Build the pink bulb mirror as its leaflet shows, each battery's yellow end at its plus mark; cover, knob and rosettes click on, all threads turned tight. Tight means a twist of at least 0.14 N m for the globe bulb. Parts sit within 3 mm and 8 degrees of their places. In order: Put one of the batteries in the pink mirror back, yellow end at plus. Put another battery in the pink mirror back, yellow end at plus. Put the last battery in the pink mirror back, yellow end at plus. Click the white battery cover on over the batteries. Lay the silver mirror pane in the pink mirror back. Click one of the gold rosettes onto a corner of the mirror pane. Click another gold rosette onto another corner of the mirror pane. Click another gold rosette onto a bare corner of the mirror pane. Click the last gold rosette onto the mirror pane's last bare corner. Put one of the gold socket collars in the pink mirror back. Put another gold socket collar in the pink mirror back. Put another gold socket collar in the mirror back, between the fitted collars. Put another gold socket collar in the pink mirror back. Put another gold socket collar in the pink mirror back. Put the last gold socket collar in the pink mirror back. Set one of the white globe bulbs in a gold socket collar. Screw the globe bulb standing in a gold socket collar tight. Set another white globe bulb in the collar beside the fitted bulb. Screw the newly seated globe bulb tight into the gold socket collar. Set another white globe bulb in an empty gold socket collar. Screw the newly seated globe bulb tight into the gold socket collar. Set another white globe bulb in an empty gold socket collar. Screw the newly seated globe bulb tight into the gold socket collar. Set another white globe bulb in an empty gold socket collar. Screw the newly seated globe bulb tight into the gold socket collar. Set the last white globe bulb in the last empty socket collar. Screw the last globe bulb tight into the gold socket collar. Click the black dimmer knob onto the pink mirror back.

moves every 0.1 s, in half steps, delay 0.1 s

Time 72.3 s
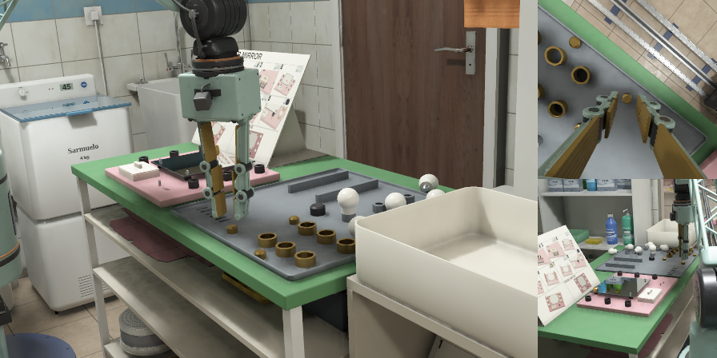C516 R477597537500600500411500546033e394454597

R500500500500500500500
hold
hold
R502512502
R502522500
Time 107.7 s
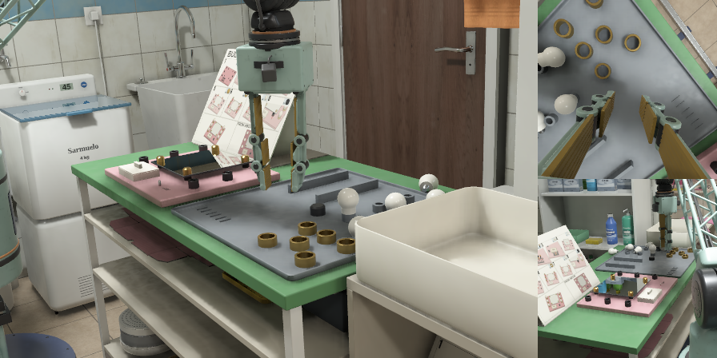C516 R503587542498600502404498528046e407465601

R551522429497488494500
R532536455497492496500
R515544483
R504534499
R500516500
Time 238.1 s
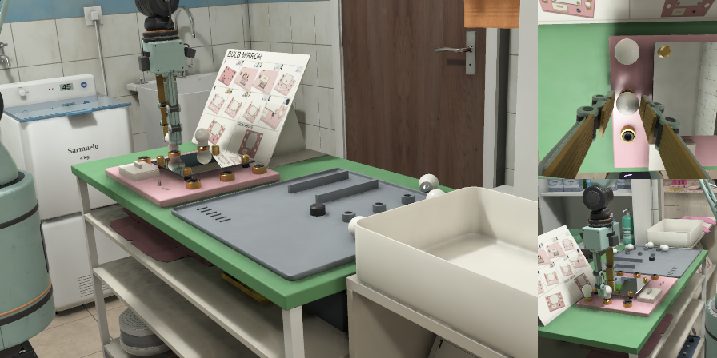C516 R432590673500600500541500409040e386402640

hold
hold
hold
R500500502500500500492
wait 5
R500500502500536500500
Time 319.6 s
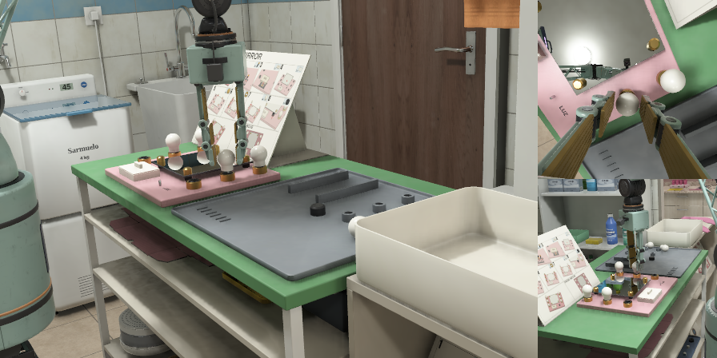C516 R471591612500600500599500510046e408407608

R500500500500416500500
R500500500500416500500
R500500500500416500500
R500500500500416500500
R500500500500416500500
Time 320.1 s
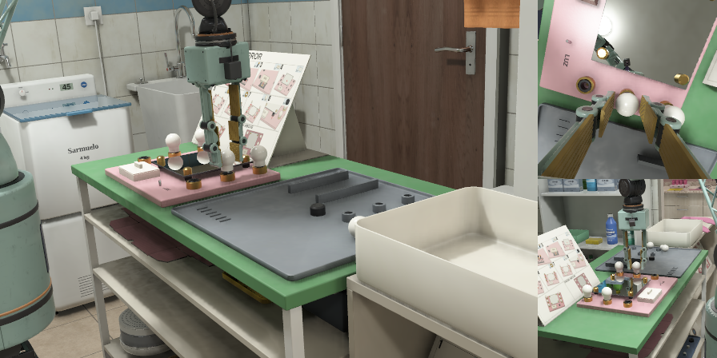C516 R471591612500600500569500572046e408407608

R500500500500418500500
R500500500500416498500
R500500500500416498500
R498500500498416500500
R500500500498416500500
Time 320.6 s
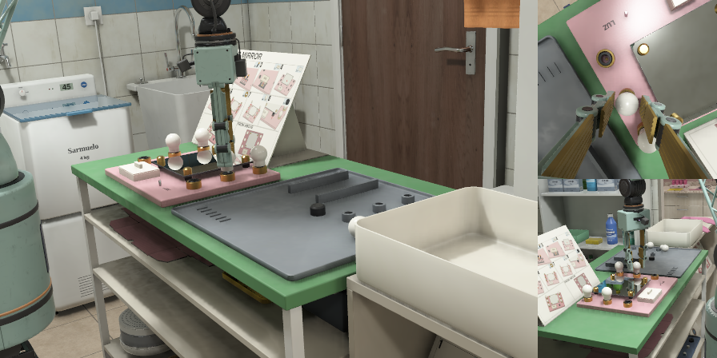C516 R471591612501600500491500600046e407407608

R500500500500416500500
R500500498500416500500
R500500500500416500500
R500500500500418500500
R500500500500416500500
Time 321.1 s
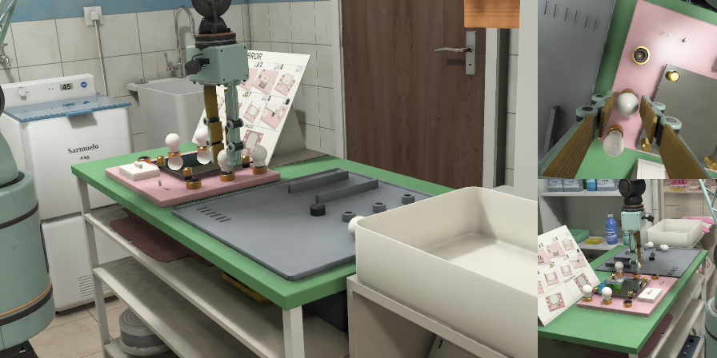C516 R471591612500600500428500570046e408407608

R500500500500416500500
R500500500500416500500
R500500500500416500500
R500500500500416500500
R500500500500416500500
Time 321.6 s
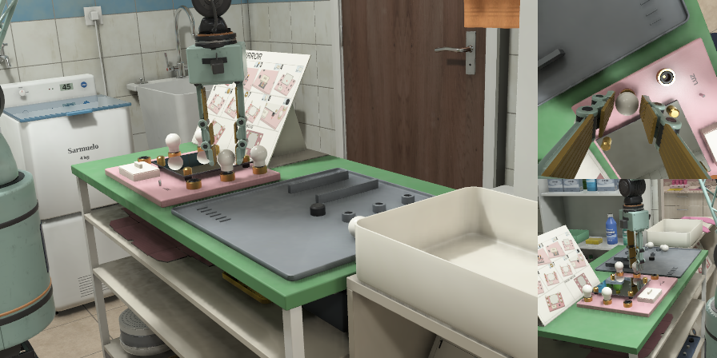C516 R471591612500600500400500500046e408407608

R500500500500416498500
R500500500500416498500
R500500500500416500500
R500500500500418500500
R500500500500418500500
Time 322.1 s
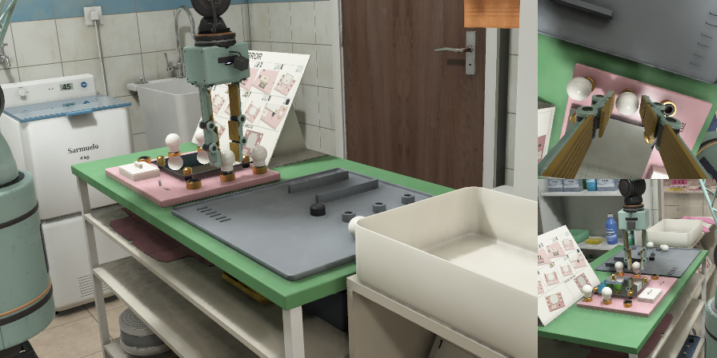C516 R471591612500600500435500424046e408407608

R498500500500416500500
R500500500500426500484
R500500500500458500500
hold
R500500500500500500500
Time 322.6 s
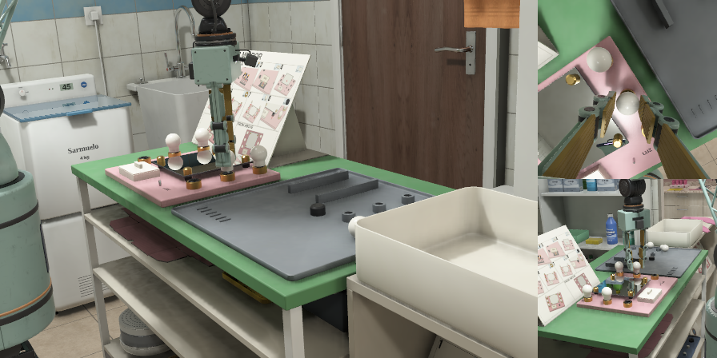C516 R471591612500600500487500401039e408407608

hold
hold
R500500500500500500491
hold
hold
hold
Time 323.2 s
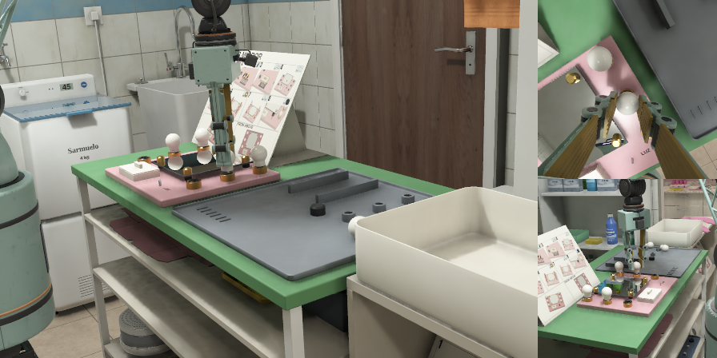C516 R471591612500600501487501401037e408407607

hold
R500500502500536500500
R500500502500570500500
R500502500500584500500
R500502500500584500500
R500502500500584500500
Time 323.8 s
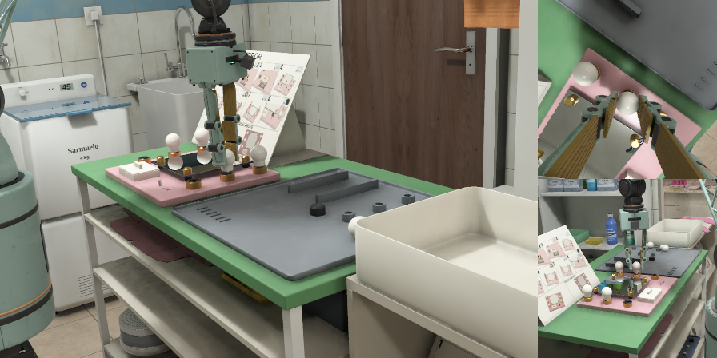C516 R471591612500600500436501423037e407407608

R500502500500584500500
R500502500500584500500
R500502500500584500500
R500502500500584500500
R500502498500586500500
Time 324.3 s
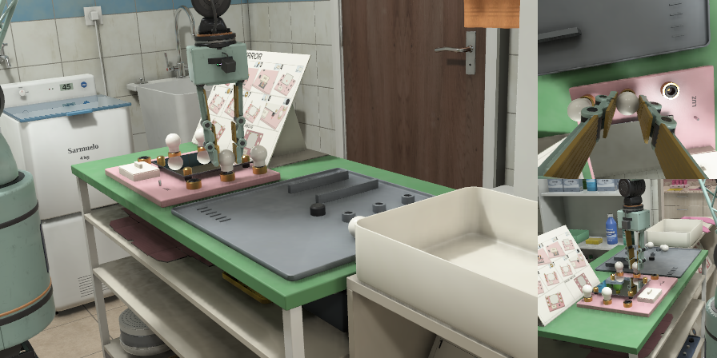C516 R471591612501600500401500489037e408407608

R500502498500586500500
R500502498500584500500
R498502498502584500500
R498502498502584500500
R498502498500584502500
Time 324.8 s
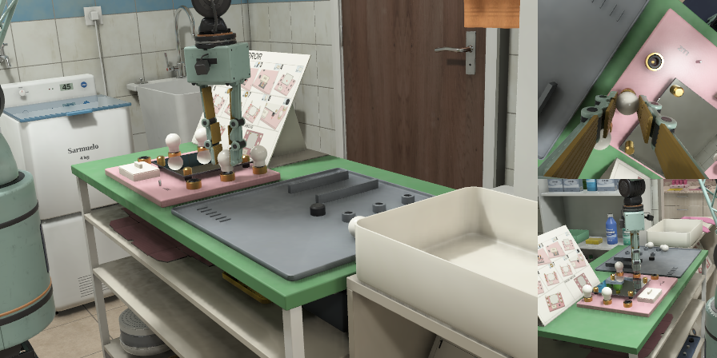C516 R471591612501600501422500563037e408407608

R498502498500584502500
R498502500500584502500
R498502500500584500500
R498502500500584502500
R498502500502586500500
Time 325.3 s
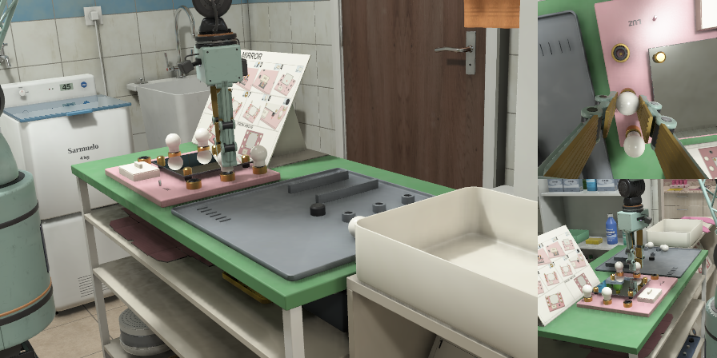C516 R472591612501600500481500598037e408407608

R496502501502584500500
R496502501502584500500
R498502500502584502500
R498502500502584502500
R498502502502584502500
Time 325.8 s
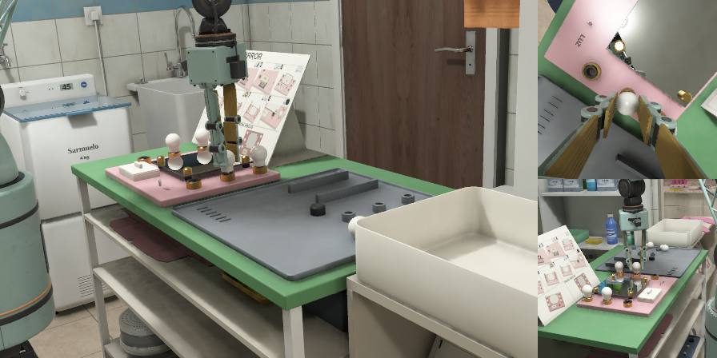C516 R472591612500600499562500578037e408407608

R496502503502584500500
R498502502502584500500
R498502502502584500500
R498502502502584500500
R498502502502584500500
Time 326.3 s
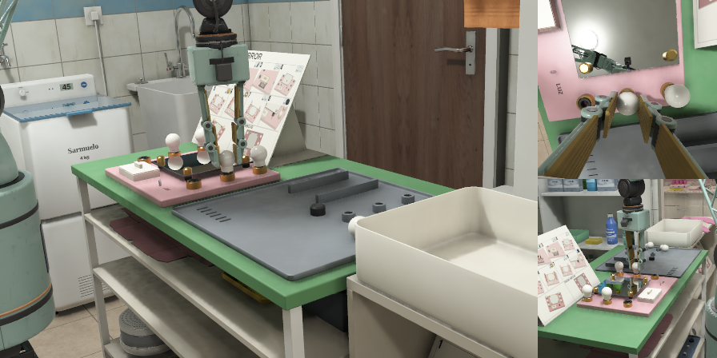C516 R471591611500600499599500512037e408407608

R498502502502584500500
R498502502502584498500
R498502502502584498500
R500502502502584498500
R500502502500584500500
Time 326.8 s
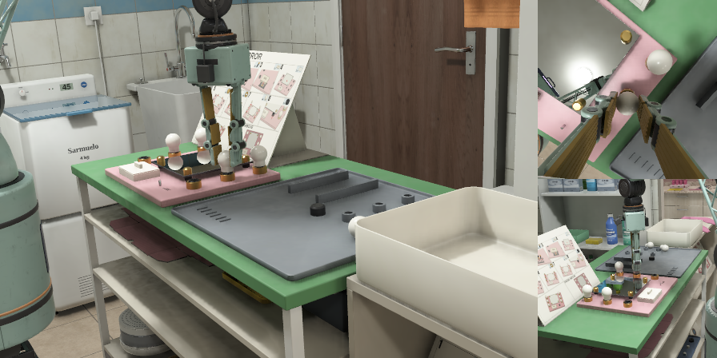C516 R471591612500600500579500439037e408407608

R500502502500584500500
R500502502500584498500
R500502502500574498510
R500502502500542500500
R500500502500514500500
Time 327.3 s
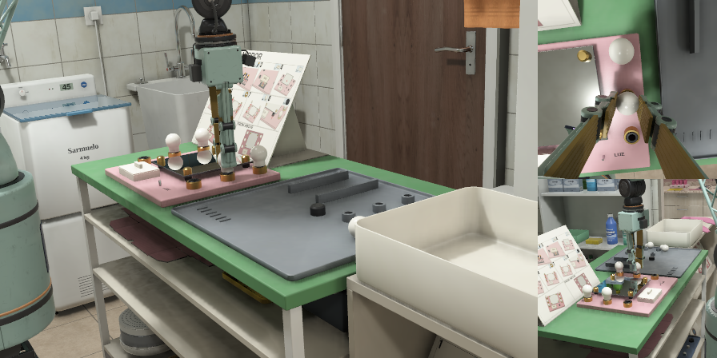C516 R471592612500600500525500403047e408407608

hold
hold
hold
R500500500500464500500
R500500500500430500500
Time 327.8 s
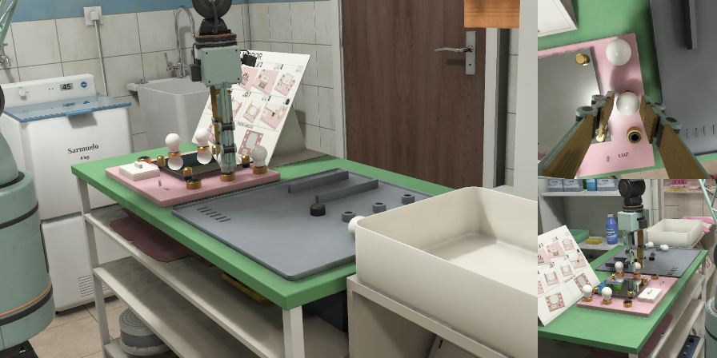C516 R471591612500600500533500406047e408407608

R500500500500416500500
R500500500500416500500
R500500500500416500500
R500500500500416500500
R500500500500416500500
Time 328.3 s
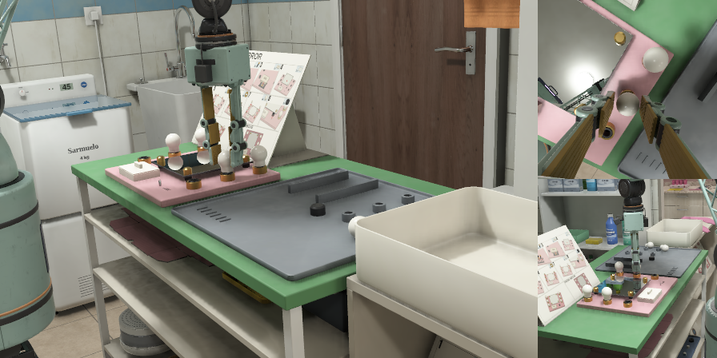C516 R471592612500600500590500456047e408407608

R500500500500416500500
R500500500500416500500
R500500500500416500500
R500500500500416500500
R500500500500416500500
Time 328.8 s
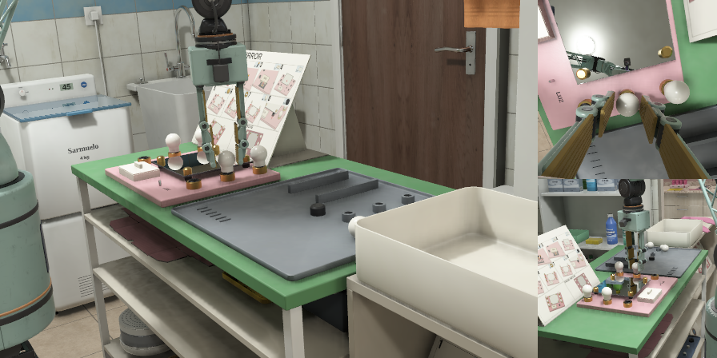C516 R471591612500600500595500532047e408407608

R500500500500416500500
R500500500500416500500
R500500500500416500500
R500500500500416500500
R500500500500416500500
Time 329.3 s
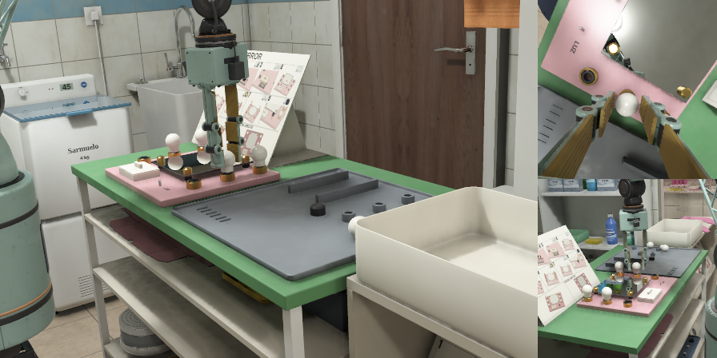C516 R471591612500600500544500590047e408407608

R500500500500416500500
R500500500500416500500
R500502500500416500500
R500502500500416500500
R500500500500416500500
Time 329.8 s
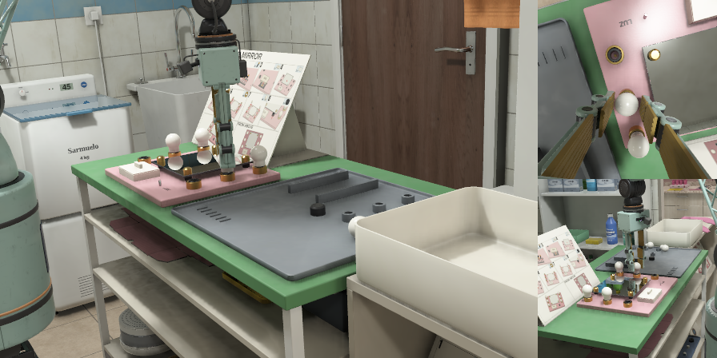C516 R471592612500600500468500595047e408407608

R500498498500416498500
R500500500500416498500
R500500500500416500500
R500500500498416500500
R500500500498416500500
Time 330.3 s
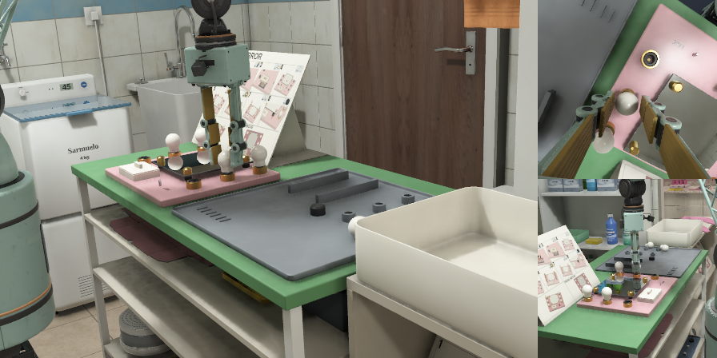C516 R471592612500600500411500545047e408407608

R500500500500416500500
R502500500500416500500
R500500500500416500500
R500500500500416500500
R500500500500416500500
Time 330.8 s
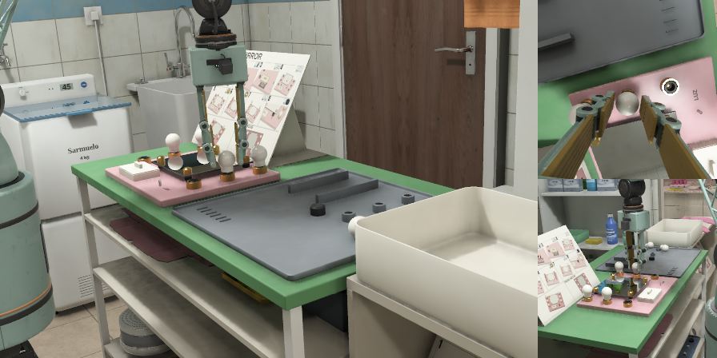C516 R471592612500600500403500477047e408407608

R500500500500416500500
R500500500500416500500
R500500500500416500500
R500500500500416500500
R500500500500416500500
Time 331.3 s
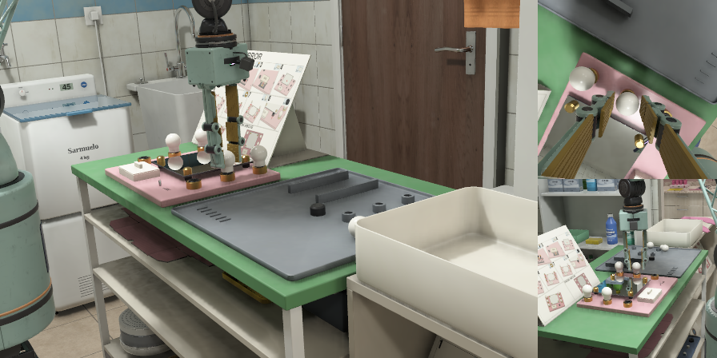C516 R471592612500600500447500415047e408407608

R500500500500426500484
R500500500500458500500
hold
hold
hold
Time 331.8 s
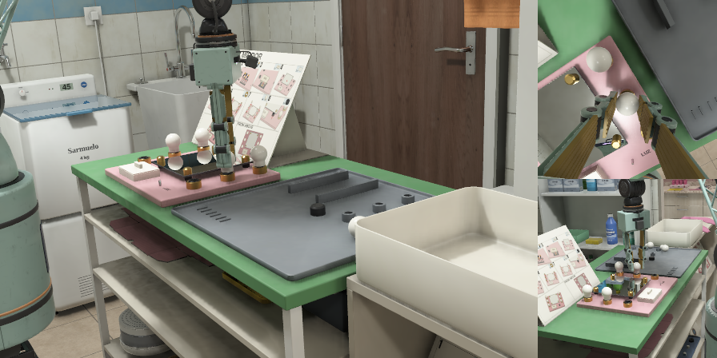C516 R471592612500600500487500401037e408407608

hold
R500500500500500500490
hold
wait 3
R500500500500534500500
R500500500500570500500
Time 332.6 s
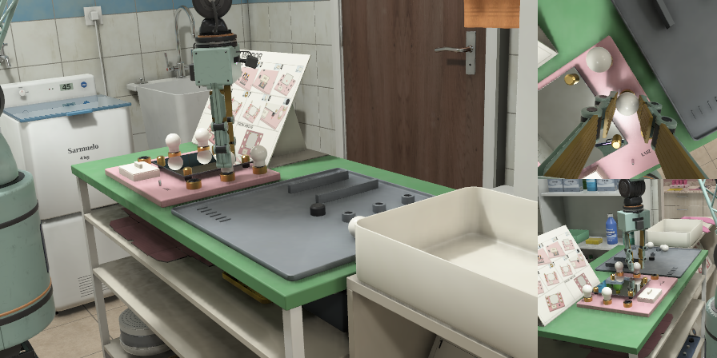C516 R471592612500600500487500401037e408407608

R500500500500584500500
R500500500500584500500
R500500500500584500500
R500500500500584500500
R500500500500582500500
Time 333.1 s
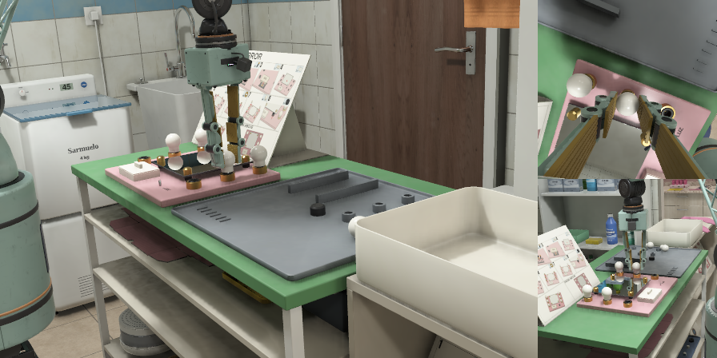C516 R471592612500600500420500440037e408407608

R500500500500584500500
R500500500500584500500
R500500500500584500500
R498500500500584500500
R498500500500584500500
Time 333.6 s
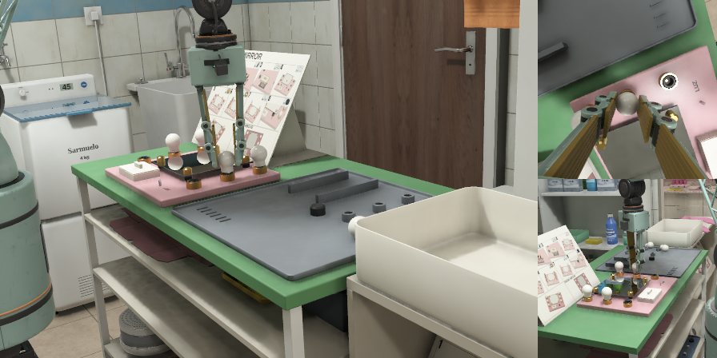C516 R471592612500600500400500506037e408407608

R498500500500584500500
R498500500500584500500
R498500500500584500500
R498500500500584500500
R498500500500584500500
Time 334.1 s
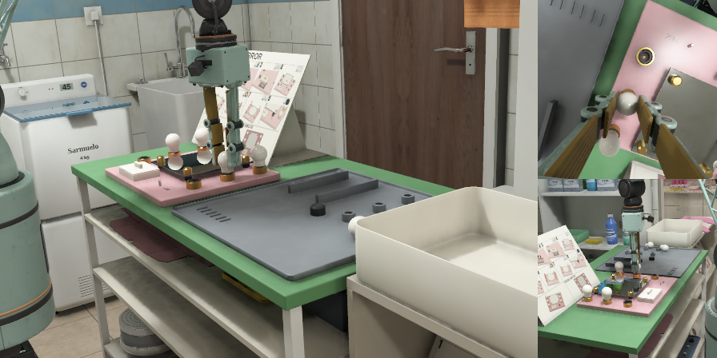C516 R471592612500600500439500579037e409407608

R498500500500584500500
R498500500500582500500
R498500500500582500500
R498500500500584500500
R498500500500586500500
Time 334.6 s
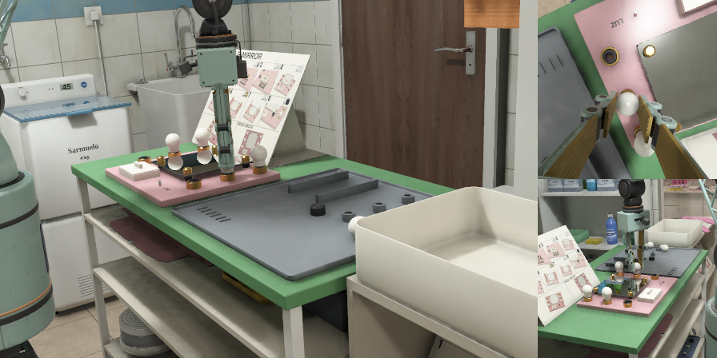C516 R471592612500600500504500600037e409407608

R498500500500584500500
R498500500500584500500
R498500500502584500500
R498500500502584500500
R498500502500584500500
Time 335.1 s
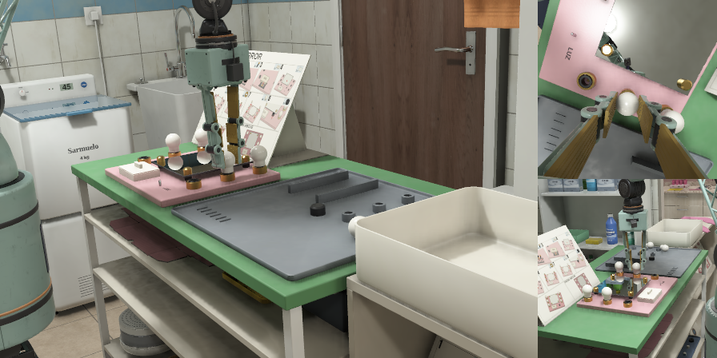C516 R471592612500600500573500568037e409407608

R498500502500584500500
R498500502502584500500
R498500500502584500500
R498500502500584500500
R498500502500584500500
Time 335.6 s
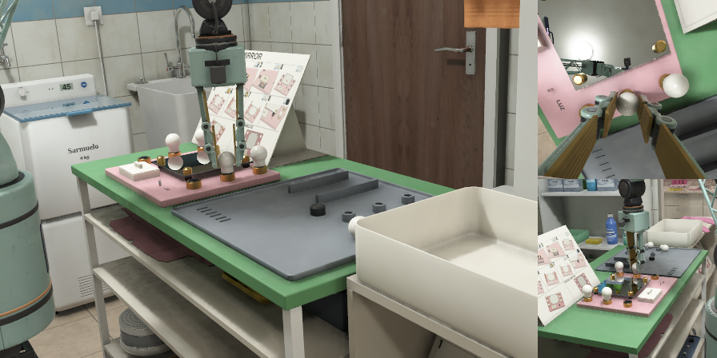C516 R471592612500600500600500497037e409407608

R498500502502584500500
R498500500502584500500
R500500502500584500500
R500500502500584500500
R500500502502582500500
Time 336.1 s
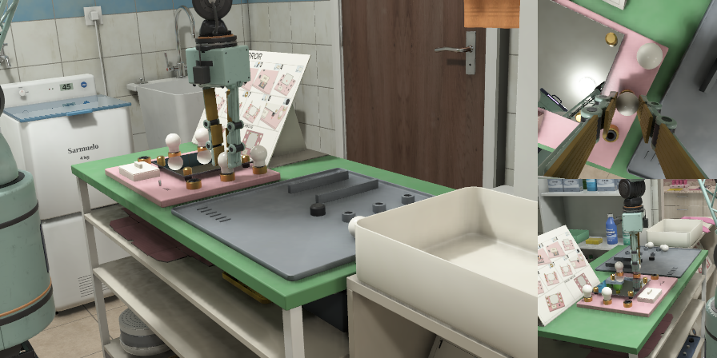C516 R471592612500600500563500422037e409408608

R500500502502572498510
R500500502500544500500
hold
hold
hold
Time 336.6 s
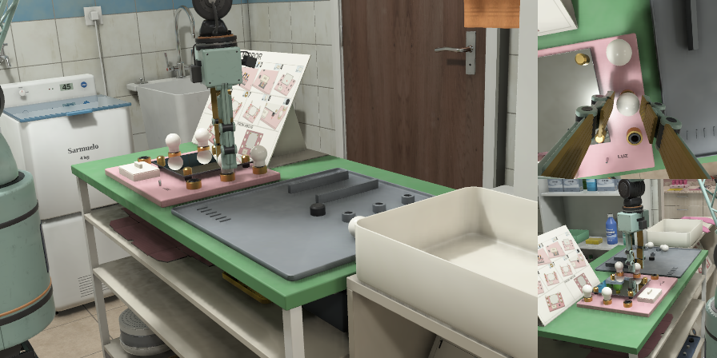C516 R471592612500600500525500403047e409408608

hold
R500500500500466500500
R498500500500430500500
R500500500500414500500
R500500500500416500500
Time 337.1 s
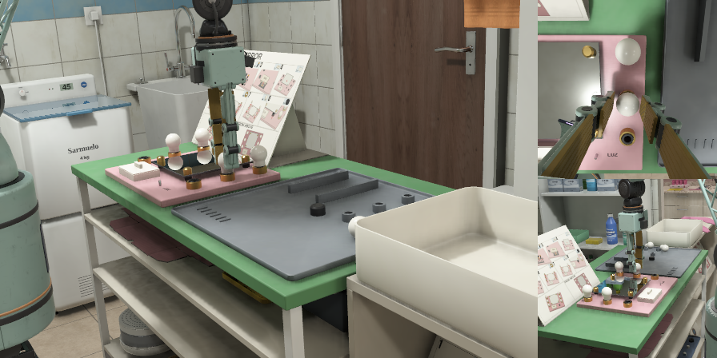C516 R471592612500600500555500417047e409407608

R500500500500416500500
R500500500500416500500
R500500500500416500500
R500500500500416500500
R500500500500426500500
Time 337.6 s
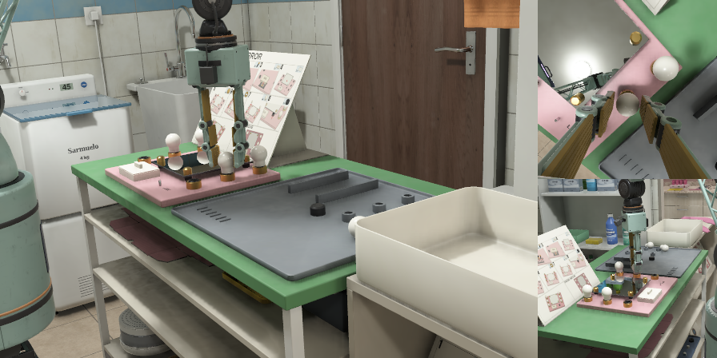C516 R471592612500600500596500472047e409407608

R500500500500458500500
hold
hold
R500500500500502500484
hold
